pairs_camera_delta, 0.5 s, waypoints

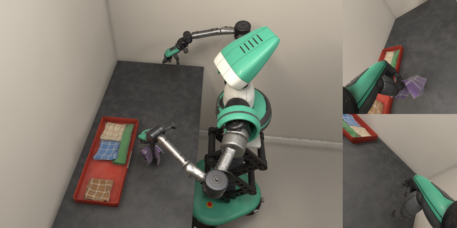R -5 -317 1934, 0 68 73, -100 4 -4, 47, tips 15 4 124, 15 89 125, 6 43 74, -10 40 66, -21 39 59. L -98 159 1505, 4 72 69, 51 58 -64, 0, tips 15 -40 124, 16 -55 125, 7 -45 63, -10 -43 56, -22 -42 51. Base. Camera 2229, 0 -68 -74

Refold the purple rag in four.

R: position x=+0 y=+0 z=+0 grip=+1 thumb thumb_x=+0 thumb_y=+0 thumb_z=+0 index index_x=+0 index_y=+0 index_z=+0 middle middle_x=+0 middle_y=+0 middle_z=-1 ring ring_x=+0 ring_y=+0 ring_z=+0 little little_x=+0 little_y=+0 little_z=+0 | L: position x=+28 y=-77 z=+181 rotation rx=-7.0 ry=+5.6 rz=+0.4 thumb thumb_x=+1 thumb_y=-11 thumb_z=-4 index index_x=+2 index_y=+12 index_z=-5 middle middle_x=+0 middle_y=+0 middle_z=+0 ring ring_x=+0 ring_y=+0 ring_z=+0 little little_x=+1 little_y=+0 little_z=+1 | base forward=+0 left=+0 turn_left=+0.0
